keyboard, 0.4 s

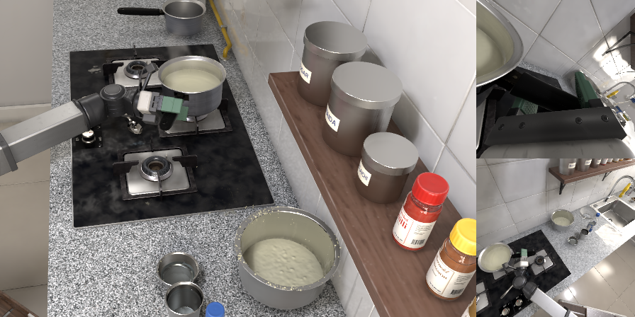R -84 882 1162, 98 -6 -20, -17 -78 -60, 63. Camera 1014, 5 67 74, 100 -8 0

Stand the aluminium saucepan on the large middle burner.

> f7 x6
